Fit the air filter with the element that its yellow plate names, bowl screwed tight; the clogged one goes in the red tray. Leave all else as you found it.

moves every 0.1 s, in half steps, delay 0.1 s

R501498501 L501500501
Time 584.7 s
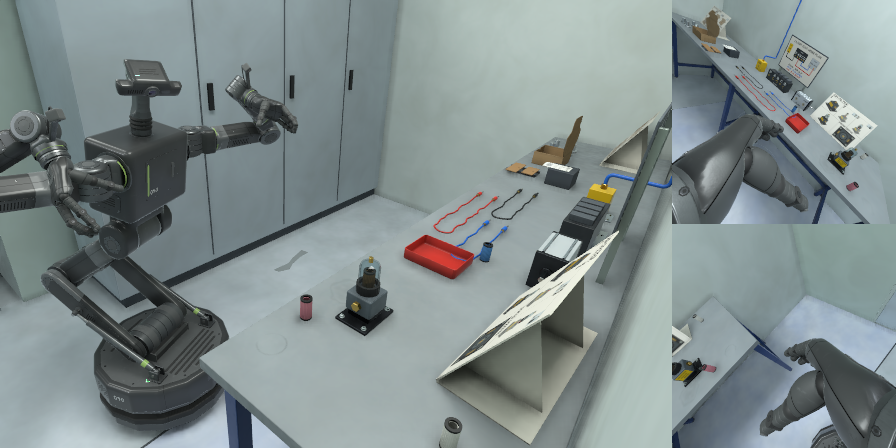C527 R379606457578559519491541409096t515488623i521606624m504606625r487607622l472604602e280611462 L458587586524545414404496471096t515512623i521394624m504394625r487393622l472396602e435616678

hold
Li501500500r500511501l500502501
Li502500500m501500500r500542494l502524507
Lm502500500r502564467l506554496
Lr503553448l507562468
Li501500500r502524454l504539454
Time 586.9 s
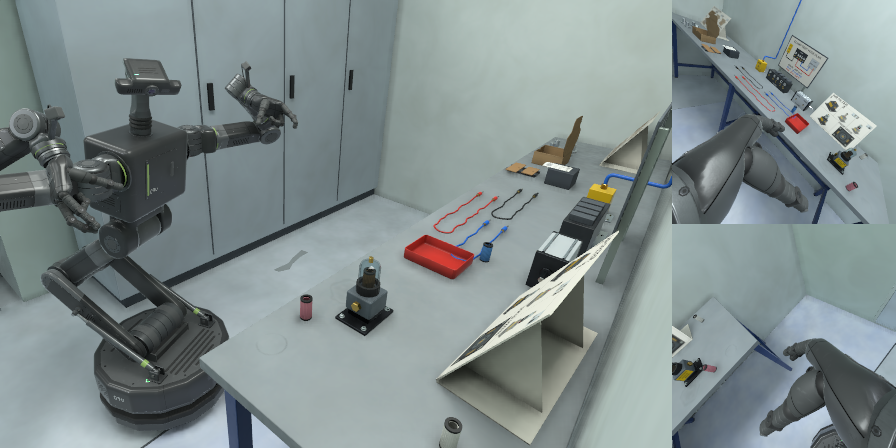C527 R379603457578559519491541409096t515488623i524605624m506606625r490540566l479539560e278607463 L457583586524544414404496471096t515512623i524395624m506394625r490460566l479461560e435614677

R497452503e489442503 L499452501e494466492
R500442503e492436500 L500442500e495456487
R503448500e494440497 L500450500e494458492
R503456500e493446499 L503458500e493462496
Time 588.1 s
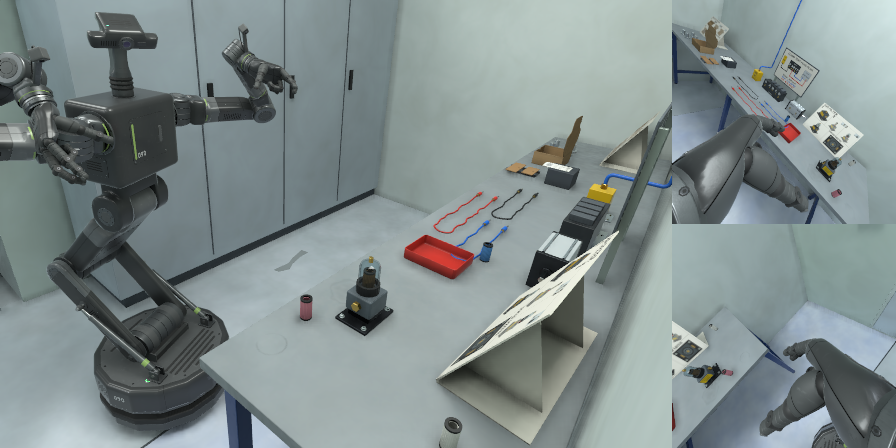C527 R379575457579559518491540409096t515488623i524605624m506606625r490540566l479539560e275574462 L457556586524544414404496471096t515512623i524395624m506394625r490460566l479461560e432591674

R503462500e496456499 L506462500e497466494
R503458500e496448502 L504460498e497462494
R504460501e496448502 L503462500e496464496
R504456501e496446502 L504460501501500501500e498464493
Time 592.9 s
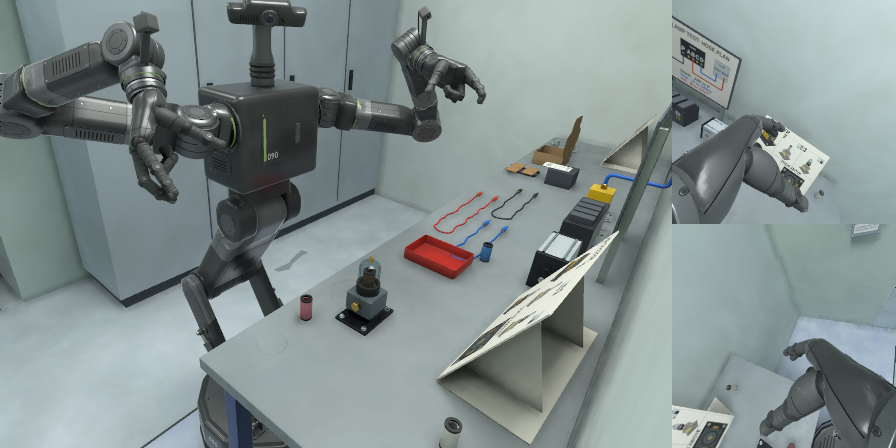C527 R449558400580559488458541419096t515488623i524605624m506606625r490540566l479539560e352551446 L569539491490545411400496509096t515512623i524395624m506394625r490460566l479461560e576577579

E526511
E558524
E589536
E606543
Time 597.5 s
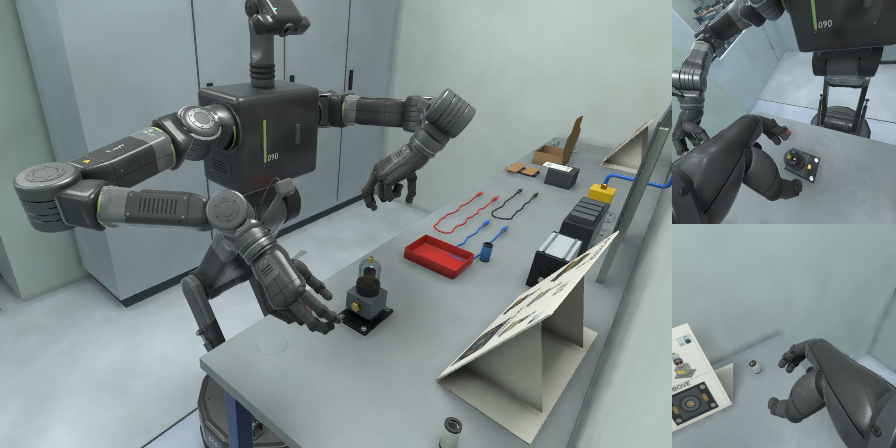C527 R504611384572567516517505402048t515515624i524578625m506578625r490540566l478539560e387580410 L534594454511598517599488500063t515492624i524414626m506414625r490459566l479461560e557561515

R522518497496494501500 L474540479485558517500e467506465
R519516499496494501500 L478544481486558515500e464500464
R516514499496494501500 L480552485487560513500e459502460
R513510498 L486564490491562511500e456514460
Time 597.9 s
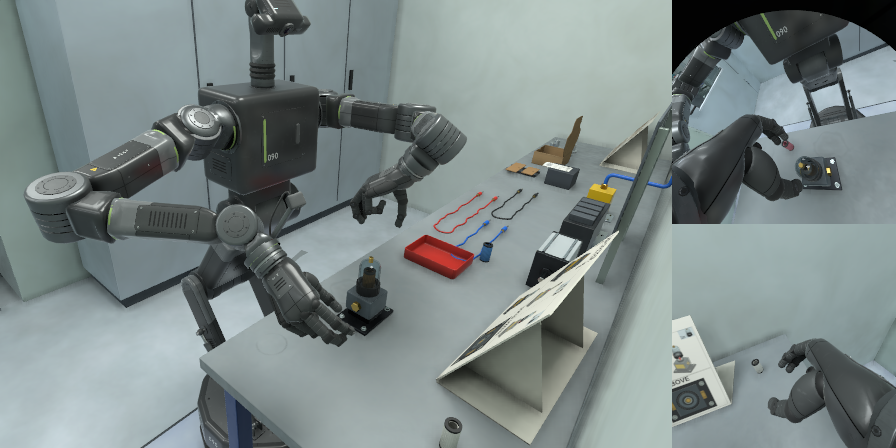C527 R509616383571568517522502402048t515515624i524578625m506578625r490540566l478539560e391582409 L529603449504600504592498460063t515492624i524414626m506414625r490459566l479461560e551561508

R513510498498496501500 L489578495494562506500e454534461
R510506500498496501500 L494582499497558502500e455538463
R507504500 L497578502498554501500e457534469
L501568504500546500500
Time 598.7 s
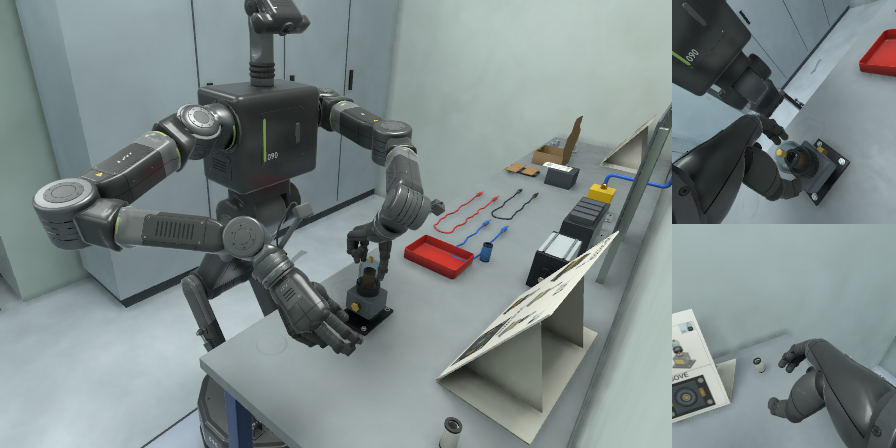C527 R511618382570569518525501403048t515515624i524578625m506578625r490540566l478539560e393584408 L527631447500600500547500411063t515492624i524414626m506414625r490459566l479461560e537573498

hold
hold
hold
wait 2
R499494506 L500496507
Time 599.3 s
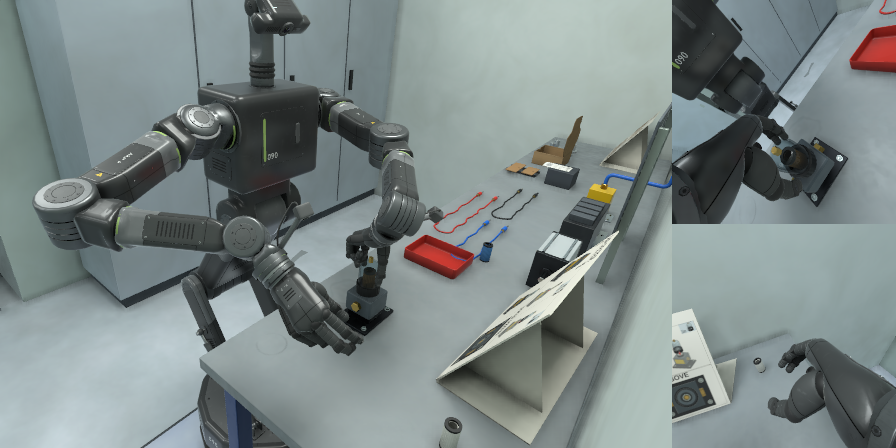C527 R511618382570569518525501403048t515515624i524578625m506578625r490540566l478539560e393584408 L527632447499600500543500410063t515492624i524414626m506414625r490459566l479461560e537574498

hold
hold
hold
L498496504499498498500t500498500i500501500m500502500
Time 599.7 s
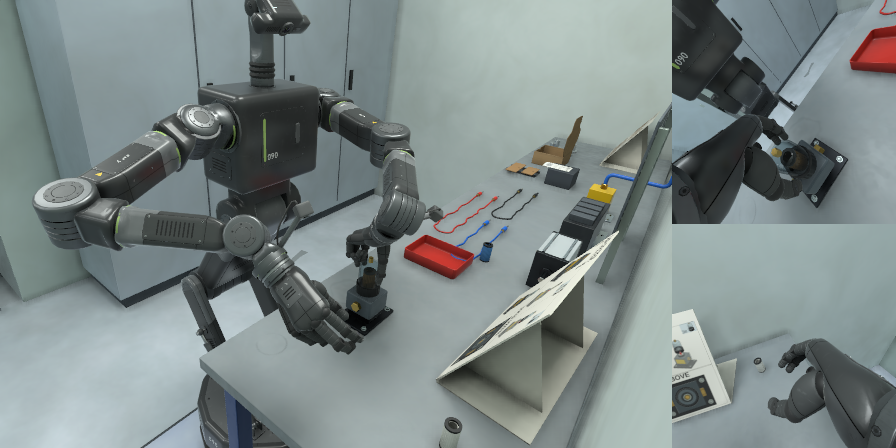C527 R511618383570569518525501403048t515515624i524578625m506578625r490540566l478539560e393584408 L527632448500600500543500410063t515492624i524414626m506414625r490459566l479461560e537573498

L498496504499494498500t500492500i500507500m500508500
L498496504500492500500t500488500i500511500m500512500
L501498504500492500500t500488500i500511500m500512500
L499498503500492500500t500494500m500504500
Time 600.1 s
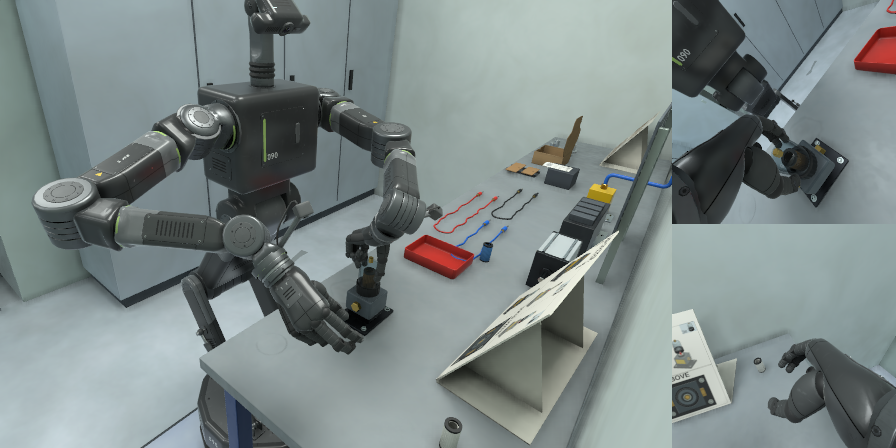C527 R511618383570569518525501403048t515515624i524578625m506578625r490540566l478539560e393584408 L526632448500600500547500412045t515483624i524423626m506424626r490459566l479461560e538574499

L499498503500484500500t501492499i500504499m500503499r500500499l500500499
L501498502498448501500t502479496i499510498m500509497r500500497l501500497
L501498502498410501500t504466490i498516496m500516494
L502498503498388501500t506467490i497517496r500500497
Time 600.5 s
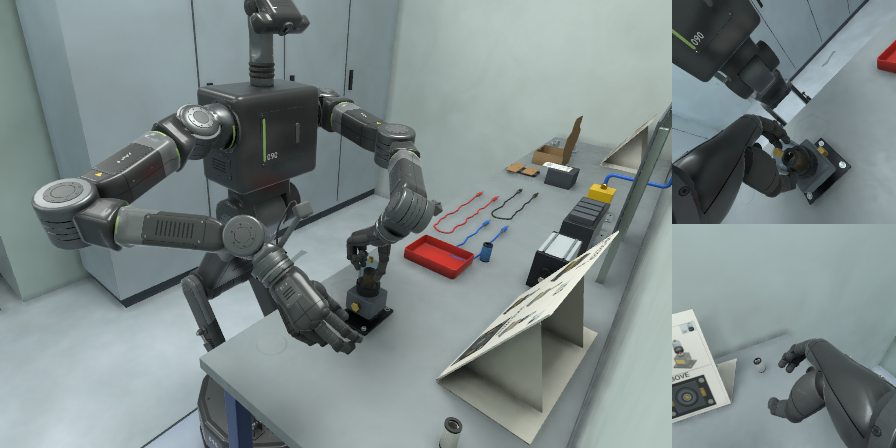C527 R511618382570569518525501403048t515515624i524578625m506578625r490540566l478539560e393584408 L526632447500600500574500433041t510480624i525423625m506425625r490459564l479461558e545576504

L502498503500382500500t510465489i497521495m499519494r500500497l501500497e587514586
L502496503498382501500t515466489
L502496503498386501500t516466489r500500497e574500592
L502496506499414503500m500516495r500500497l500500498
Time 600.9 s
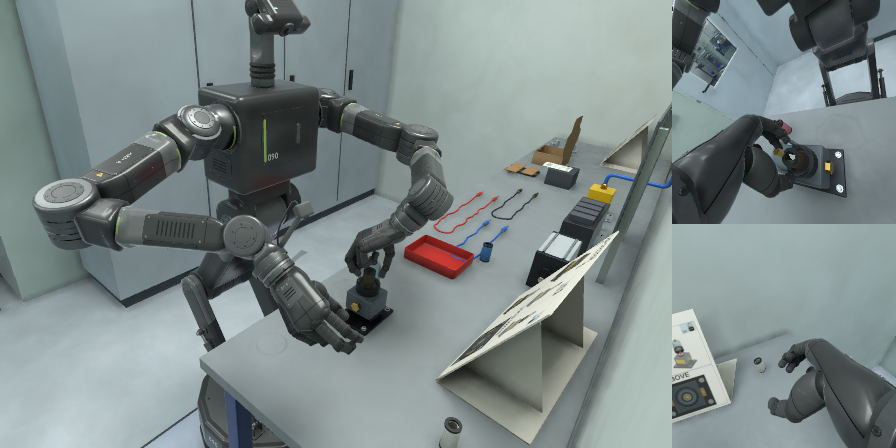C527 R511618382570569518525501403048t515515624i524578625m506578625r490540566l478539560e393584408 L527632447501600500600499508039t512480624i525424625m505428624r490460561l479461555e561578521

L498496508499442503500
L497498509498458501500t510465488m500514495r500499497l500499498
L497496509498462501500t510466489m500514496l500499498
R499496506 L496496508498464501500t510467490i497520496m500513496
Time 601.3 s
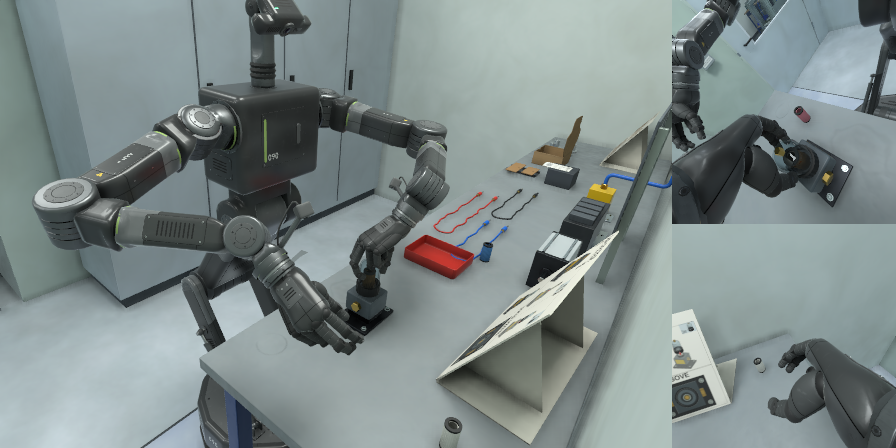C527 R511618382570569518525501403048t515515624i524578625m506578625r490540566l478539560e393584408 L528632447500600500590500543040t514480624i525424625m505428625r490459558l479460552e567577530

L496498508501460502500t509468490r499499498l500499499e514482524
L496498508500448500500t509469490i497519496m500512496e516458528
L494498509500434500500t508470491l500499499e514442524
L494498509500426500500m500511496r500498499l500499499
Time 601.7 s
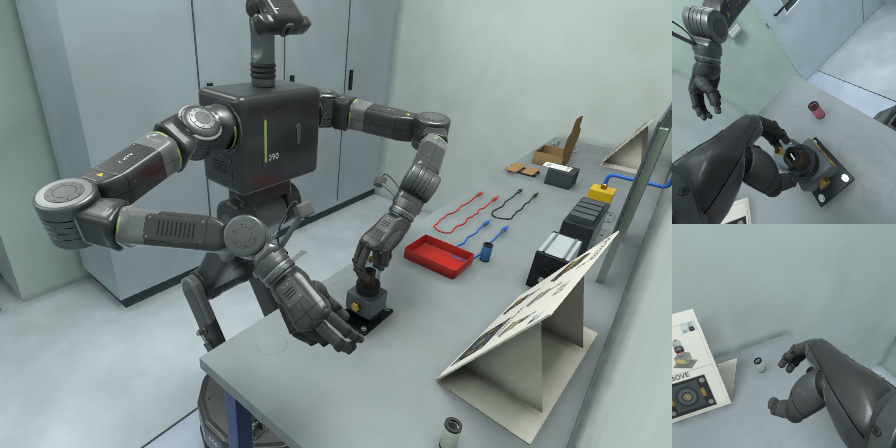C527 R512618383570569518525501403048t515515624i524578625m506578625r490540566l478539560e393584409 L528632447501600500569499573040t515481624i524423625m505428625r490458556l478459551e570569536

L493498507498428501500t507471491i498518496
L491498508498432501500e502468506
Re500504500 L490498507499434503500t507470491i498519496e502508503
L489498505501428502500t508468490i498520496m501512496e501550497
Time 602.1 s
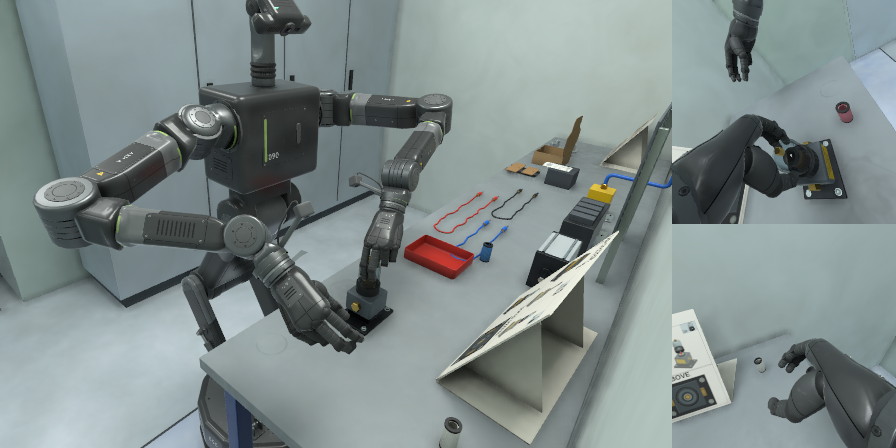C527 R512618383570569518525501403048t515515624i524578625m506578625r490540566l478539560e393584409 L529632448500600500526500597040t515481624i524424625m505428625r490457556l478458550e571563538

L491498504500414500500t508466489i498521495m501513496e494570484
L491498504499402498500e484562465
L489498502497392499500m501512496e469540439
L490498499499388498500e459520421
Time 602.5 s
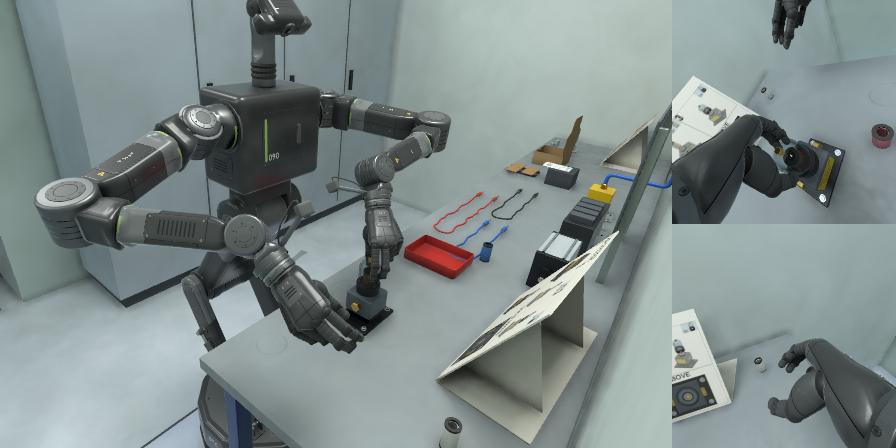C527 R512618383570569518525500403048t515515624i524578625m506578625r490540566l478539560e393584409 L528632449499600500460499592040t515481624i524424625m505428625r490457556l478458550e569574533

L489498498499386498500t508467490i497520496e448510409
L491496497499386498500e436510405
L491498497500384500500e430494407
L492498496502382499500t509468491i498518496m500511497e429488416
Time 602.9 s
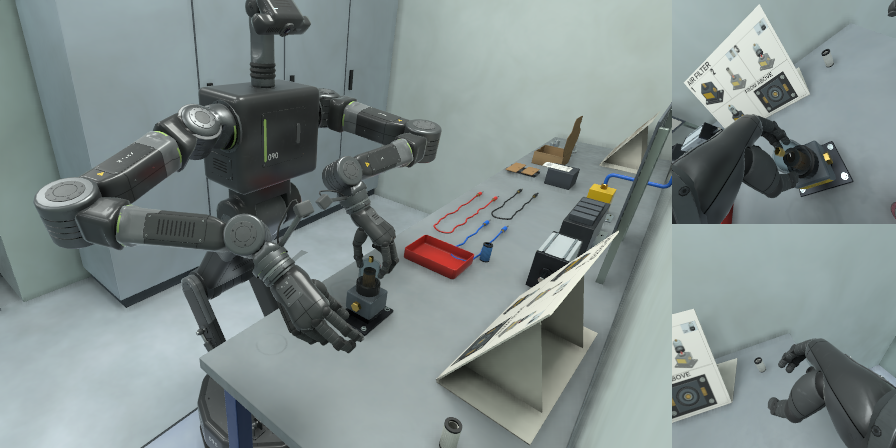C527 R511618383570569518525500403048t515515624i524578625m506578625r490540566l478539560e393584409 L527631450499600500406499534040t514481624i523424626m505428625r490457556l478458550e558575516

L494498494501384497500e428500426
L496498493501384497500t509469491e429488434
L498498494500384500500e436466444
L500498493500396500500e443464454
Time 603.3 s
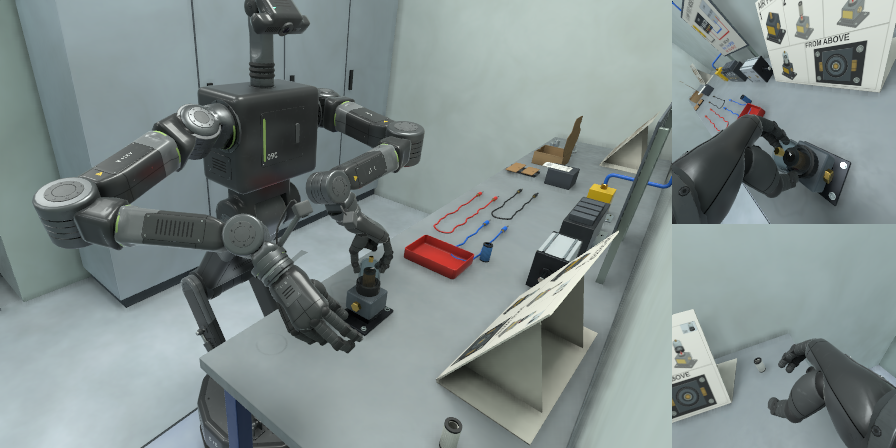C527 R511618383570569518525500403048t515515624i524578625m506578625r490540566l478539560e393585409 L526631449500600500411499455040t514481624i523423626m505428625r490457556l478458550e544572503

L501496494499438498500
L504498495499478498500
L505498497t509468490i498521495m501513495
L505498497500500500500
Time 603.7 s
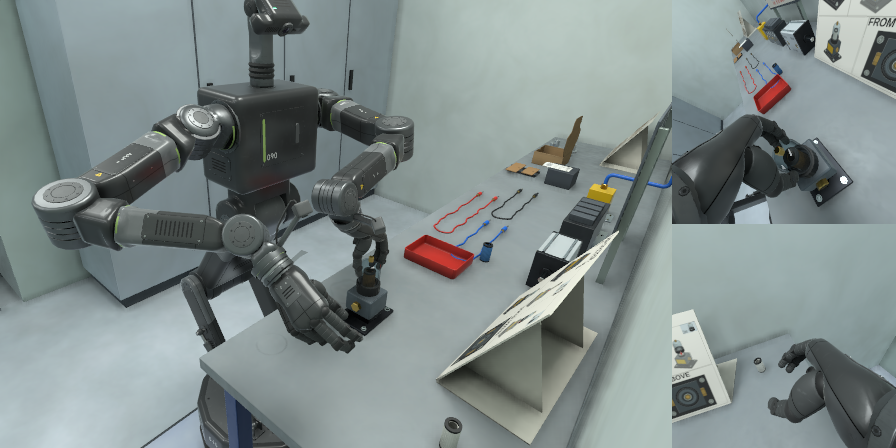C527 R511618383570569518525500403048t515515624i524578625m506578625r490540566l478539560e393585408 L526631449500600500427500432040t515480624i523423626m505428625r490457556l478458550e540570500

L503500501
hold
hold
hold
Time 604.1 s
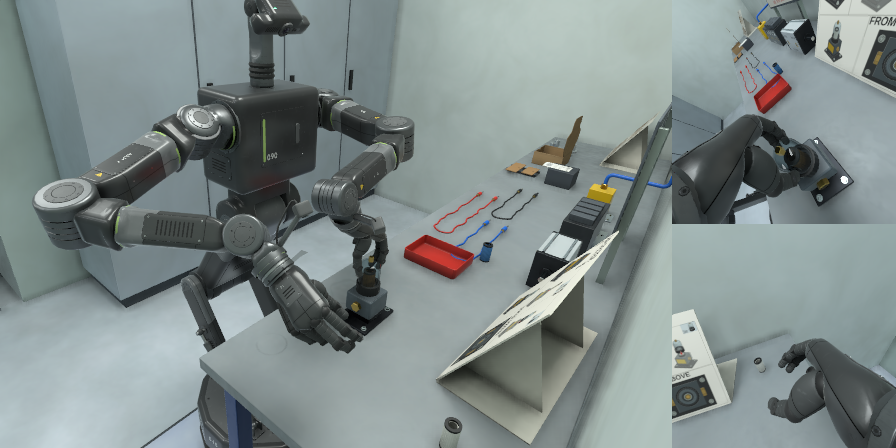C527 R511618383570569518525500403048t515515624i524578625m506578625r490540566l478539560e393585408 L526631449500600500427500432040t517481624i523423626m505428625r490457556l478458550e541570500

Lt505468490m501512496
Lt503483496i499511498m501506498
L507498496500504500500t500499500i500500501m500501500
L508498494500508500500t500501500i500499500m500499500
L508498497499510498500t501502500i500499500m500499500
L506498498499534498500t502502500i500498500m500499500
L504498499500574500500t502502500i500497500m500498500e528492520
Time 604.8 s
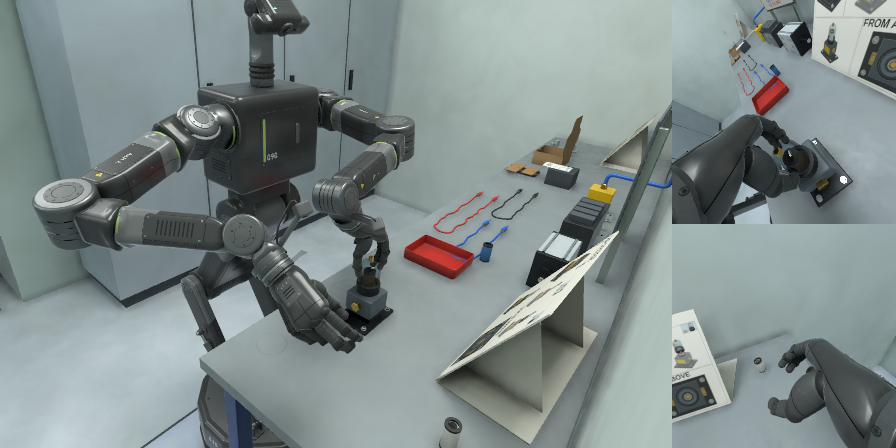C527 R511618383570569518525501403048t515515624i524578625m506578625r490540566l478539560e393585408 L526631449500600499423500436045t516483624i523421626m504425625r490457556l478458550e542569501

L504498502502606499500t500508500i500493500m501493500r500502504l500501503e546506536
L502498503500616500500t499506500i500496500m502492500e557520548
L502498503499616498500t499504500i501499500r500502507l501502506
L502498503499616498500t499500500i501502500m501498500r500500504l501501503
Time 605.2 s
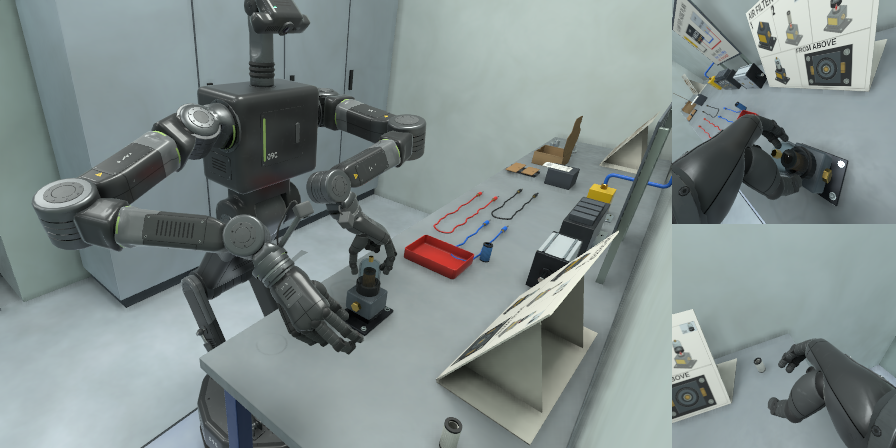C527 R511618383570569518525501403048t515515624i524578625m506578625r490540566l478539560e393585408 L527631448499600500400499503058t516490624i523416626m506418625r490458559l478459553e553570511

L499496503499616498500r500500504
L499496503500616500500t499499500m500501500r500500502l500500502e557474577
L502498503500616500500r500500502
Re502498499 L504498502500618500500r500500502e546480582
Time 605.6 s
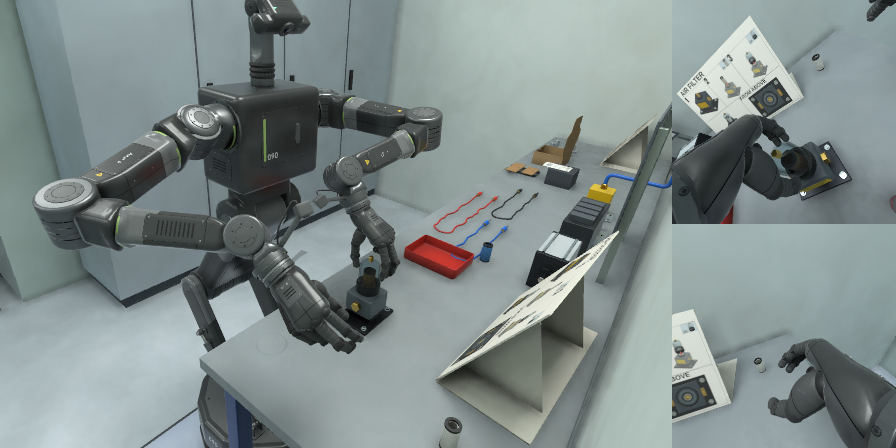C527 R511618383570569518525501403048t515515624i524578625m506578625r490540566l478539560e393584409 L527631448500600500434500575057t515489624i524417626m506417625r490459564l478460557e565565526

L501500502500608500500l500500502
L500496500498594501500r500501501
L500496500499582503500r500501501
L503498501499574503500
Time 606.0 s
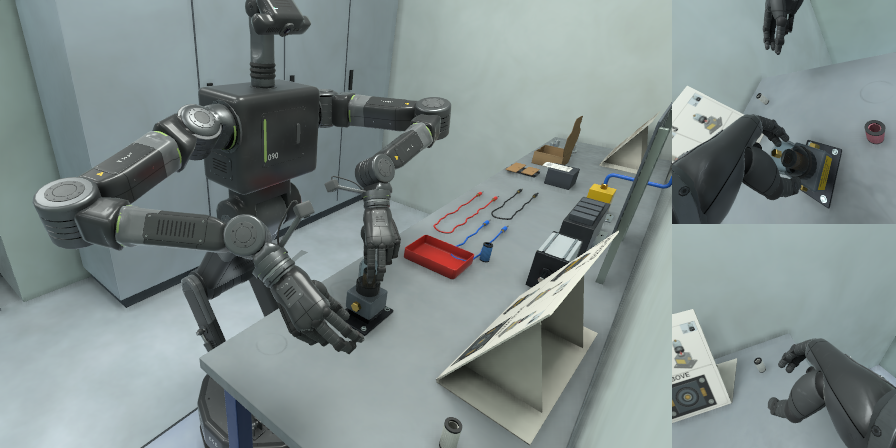C527 R511618383570569518525500403048t515515624i524578625m506578625r490540566l478539560e393584408 L527631448501600500501500600057t515489624i524417626m506417625r490459565l478461559e571562537

L503498501498570501500
L502496499498566501500
L502496499500566500500e501556497
L500498500500576500500
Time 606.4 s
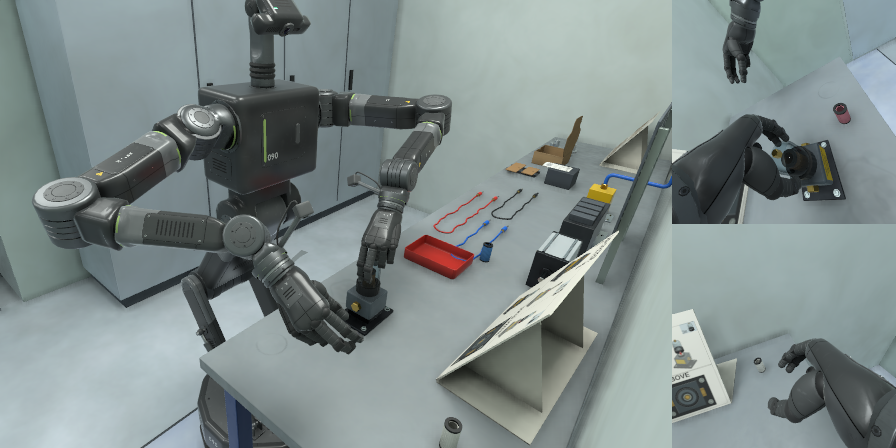C527 R511618383570569518525501403048t515515624i524578625m506578625r490540566l478539560e393584408 L527631448501600500548500587057t515489624i524417626m506417625r490460566l478460559e571567537

L499500503500584500500
L498498501500594500500
L497498502500604500500
L497498502500614500500
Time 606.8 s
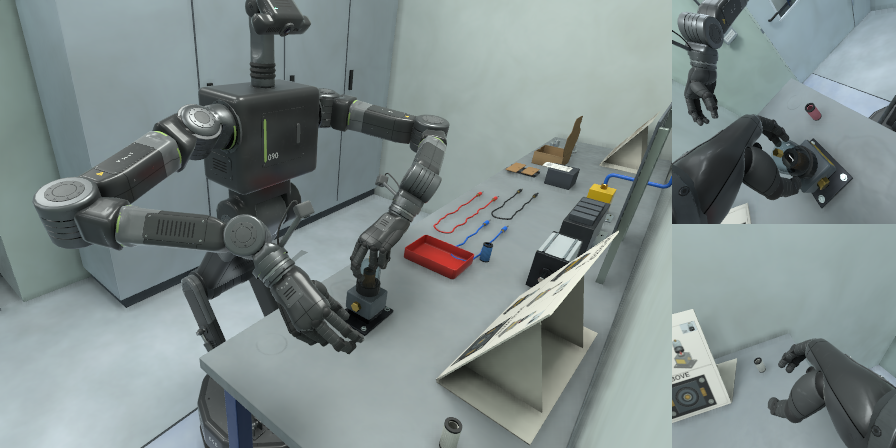C527 R511618383570569518525501403048t515515624i524578625m506578625r490540566l478539560e393584408 L527631448500600500590500544057t515489624i524417626m506417625r490460566l478460559e566578528

L497498502500618500500
L497498502499618498500e421488397
L497498502501616497500
L498498504501618497500
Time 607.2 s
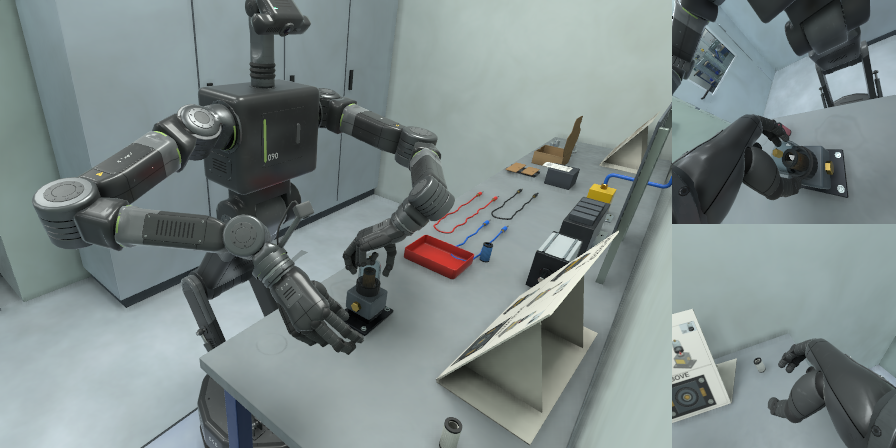C527 R511618383570569518525501403048t515515624i524578625m506578625r490540566l478539560e393584408 L527631447499600499593501464057t515489624i524417626m506417625r490460566l478460559e551577509

L499498506501618497500e410480423
L502496506501596497500
L503496505499554496500
hold
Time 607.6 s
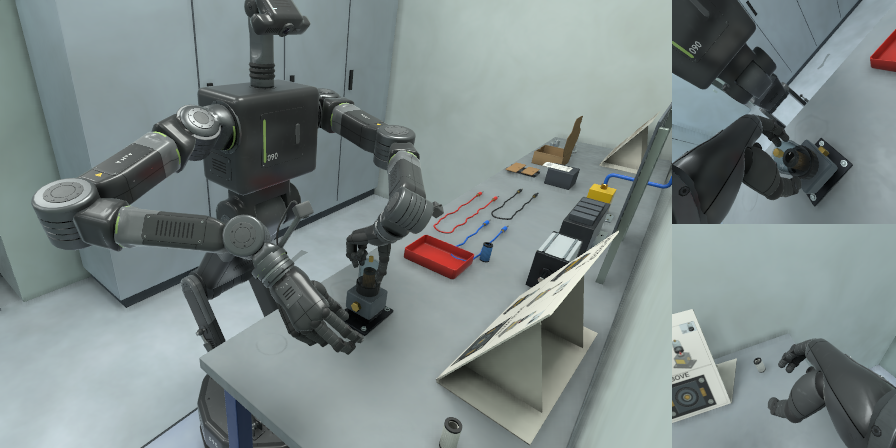C527 R511618383570569518525501403048t515515624i524578625m506578625r490540566l478539560e393584408 L526631448498600500546501411057t515489624i524417626m506417625r490460566l478460559e539575499

L502498503
hold
Lt500498500i500501499m500502500
L499498503501496497500t500492500i500507499m500508500
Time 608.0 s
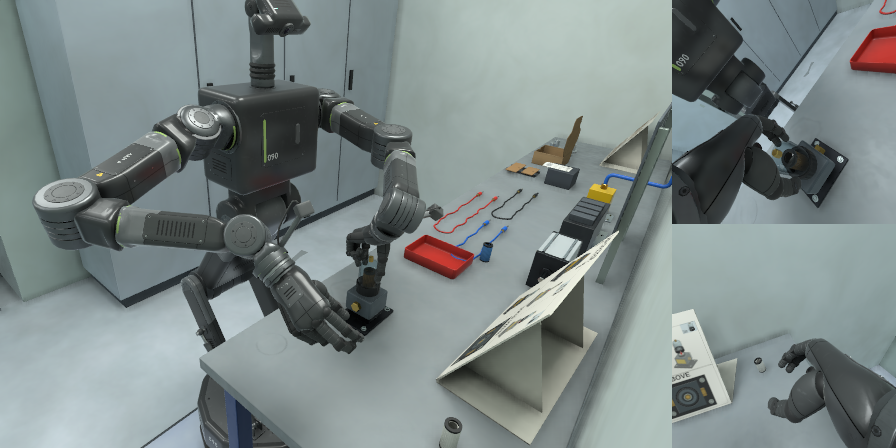C527 R512618383570569518525501403048t515515624i524578625m506578625r490540566l478539560e393584408 L527631448499600500543500410057t515489624i524417626m506417625r490460566l478460559e538574499

L499498503501492497500t500488500i500512500m500512500
L499498503500490500500t500498500i500502500m500502500
L499498503500484500500t501489498i499505499m500504498r500500499l501500499
L501500502500450500500t502475494i498511497m500510496r500500497l501500497
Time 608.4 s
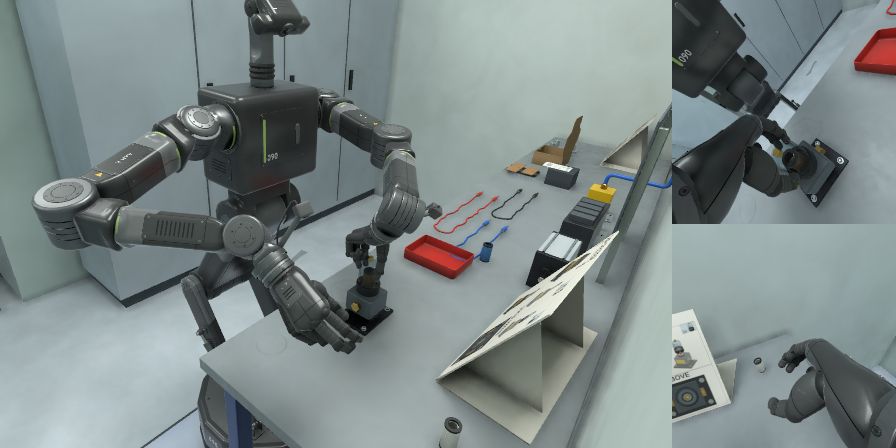C527 R511618383570569518525501403048t515515624i524578625m506578625r490540566l478539560e393584408 L526631448500600500548500412046t515484625i524423626m506423626r490460566l478460559e539575499

L501498502498412501500t504465490i498517497m500516495e558510543
L502498503498390501500t503468490i498517497r500500497
L502496503498384501500t504466489i498520496m499517495r500500497l501500498
L501496504498382501500l501499498e585510594
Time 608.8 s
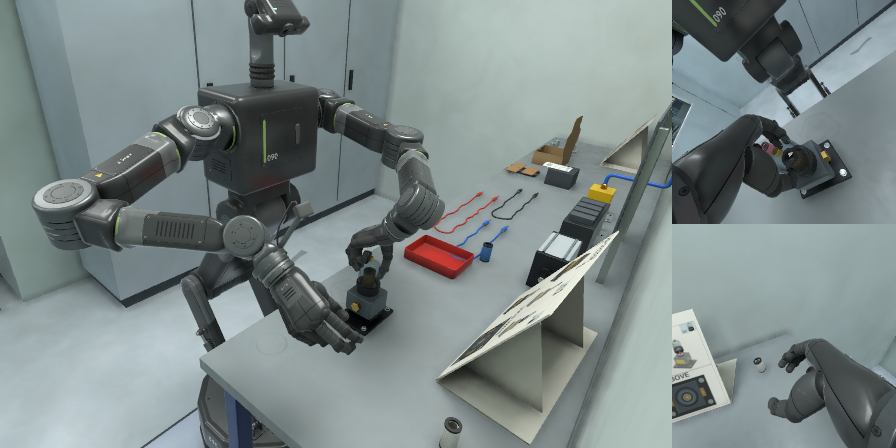C527 R511618383570569518525501403048t515515624i524578625m506578625r490540566l478539560e393584408 L527631447501600500590499456042t514481624i524423625m506425624r490460563l479460556e553578511

L501498504498384501500r500500497l500499498
L501498504498384501500m500516495r500500497l500500498
L499498503498386501500e554482587
L499496503497398499500t505465489r500499497l500499498e541458571
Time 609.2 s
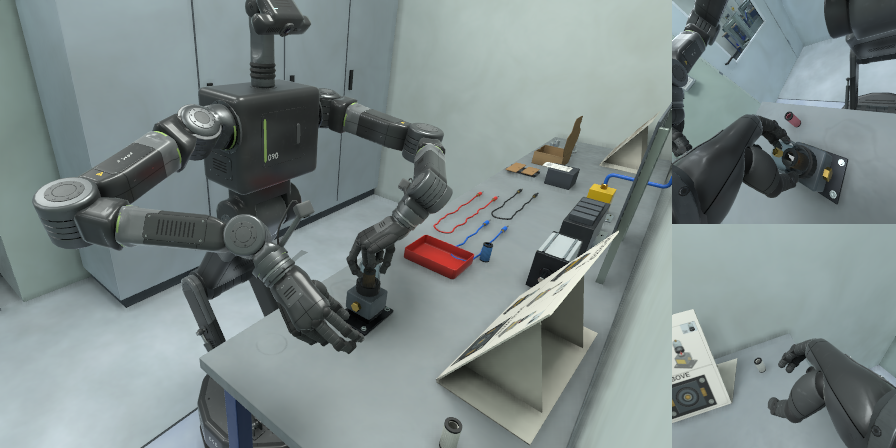C527 R511618383570569518525501403048t515515624i524578625m506578625r490540566l478539560e393584408 L527631448501600501593499536041t514481624i525424625m505426625r490460559l479460554e567577530

L499496503497412499500
L499498503498422501500e515440529
L499498503498424501500
L498498504498428501500i497519496m500515496r499499499l500499499e502470511
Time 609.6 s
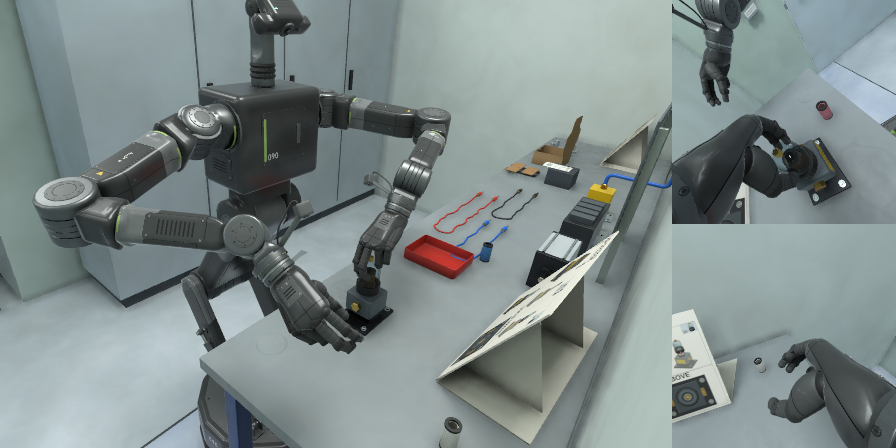C527 R511618383570569518525501403048t515515624i524578625m506578625r490540566l478539560e393584408 L528631448501600501555499584041t515481624i525424625m506426625r490459557l479459552e571565537

L498498504498430501500e504518509
L498498504500422500500e501556502
L497498502500410500500r500498499
L497498502497398499500
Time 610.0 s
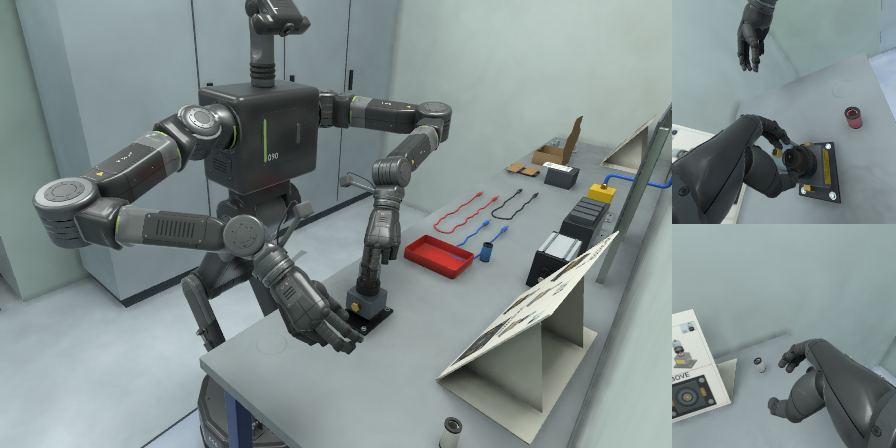C527 R511618383570569518525501403048t515515624i524578625m506578625r490540566l478539560e393584408 L528631448500600501505499600041t514481624i524424625m506426625r490458556l478458551e571571537

L497498502497390499500
L498498501500384500500
L498498501500382500500
L498498501502382499500e435520407
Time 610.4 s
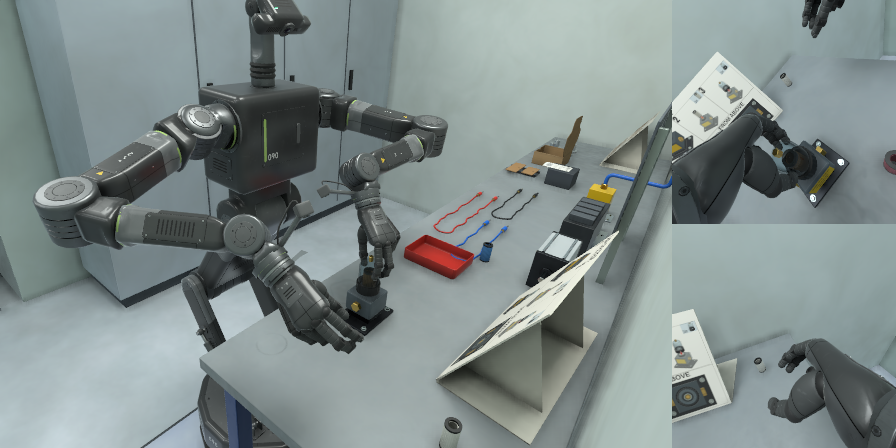C527 R511618383570569518525501403048t515515624i524578625m506578625r490540566l478539560e393584408 L527631449499600500434500575041t513481624i524424625m505426625r490457556l478458551e563577524

L498498501502382499500t508465489e430486407
L498498501502382499500e427478414
L498498501502384499500e428490426
L498498501502382499500e433478437
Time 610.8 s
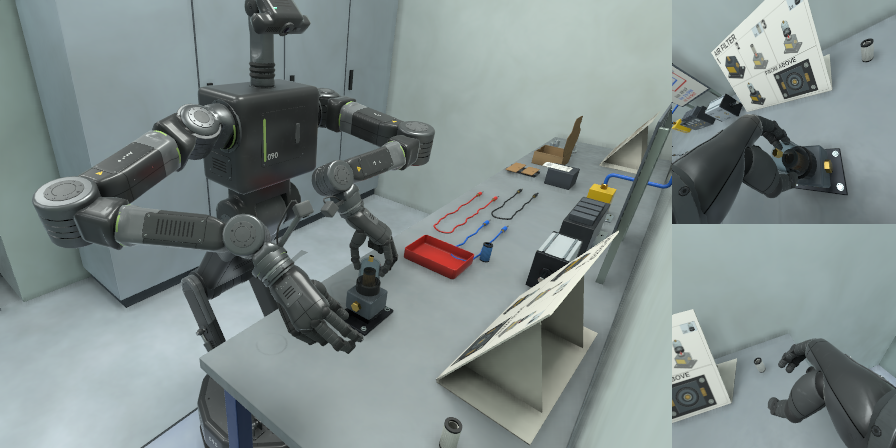C527 R511618383570569518525500403048t515515624i524578625m506578625r490540566l478539560e393584408 L527631449500600499400500503041t513481624i524424625m505426625r490457556l478458551e550575508

L498498501502382499500e435462443
L500496500502400499500e445460458
L500496500501442502500
L501498502501478502500
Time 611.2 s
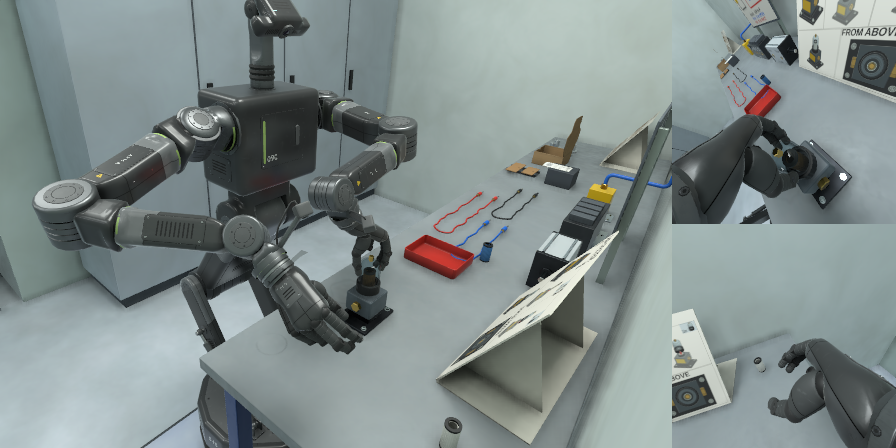C527 R511618383570569518525500403048t515515624i524578625m506578625r490540566l478539560e393584408 L526631449501600500424501435041t514481624i524424625m505425625r490457556l478458551e541568500

L501498502
hold
L499498503500500500500t507467490m500515495
hold
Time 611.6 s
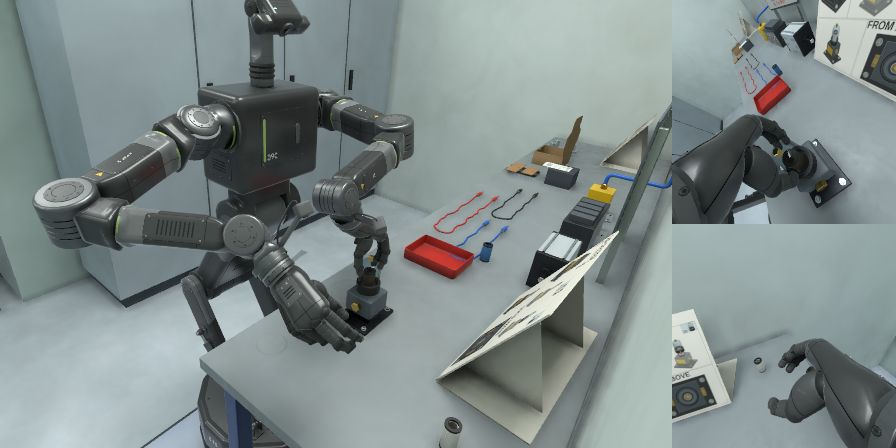C527 R511618383570569518525500403048t515515624i524578625m506578625r490540566l478539560e393584408 L526631449501600500427500432041t514481624i524424625m505426625r490457556l478458551e540569500

L501498502
hold
Lt505468491i498518496m501514496
Lt502484497i499509499m501507498
L503498501501504502500t500501500i500500501m499500500
L503498501501508502500i500499500m500499500
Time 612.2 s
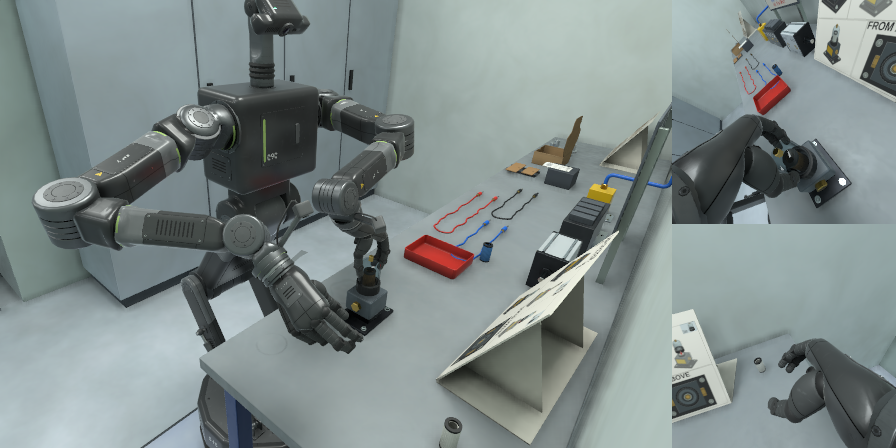C527 R511618383570569518525500403048t515515624i524578625m506578625r490540566l478539560e393584408 L526631449501600499426500433043t515482624i524423626m505425625r490457556l478458551e540569500

L503498501501510502500t500502500i500499500m500499500
L501498502503536501500t501501500i500498499m501498500e509498506
L502498503503576501500t501503500i500497500m500497500e530500523
L501498504503606501500t501508500i500493500m501493500r500501502l500500502e552508542
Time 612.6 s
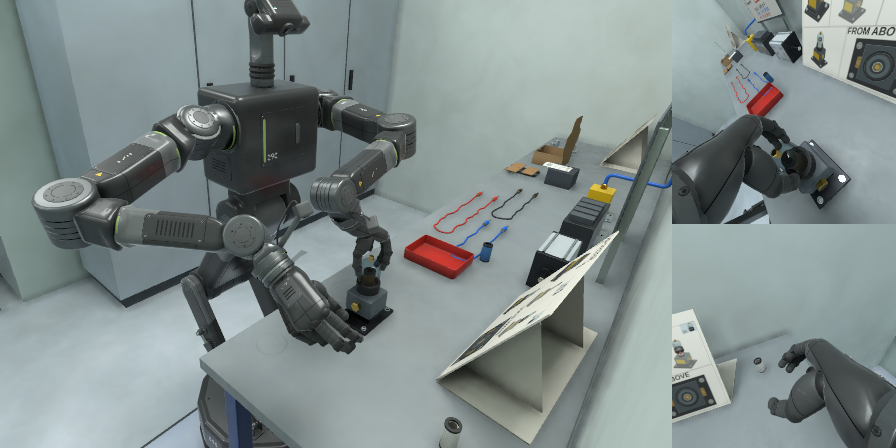C527 R511618382570569518525501403048t515515624i524578625m506578625r490540566l478539560e393584408 L527631448500600500410500456048t515484624i524421625m505422626r490457556l478458551e544568502

L502498506500614500500t500506500i500495500m501493500r500502506l501502505e562514552
L500500507500616500500t500503500i500499500m501497500r500502504l501504505
L499494503500616500500r500502507l501502505
L501496502500616500500l500500503
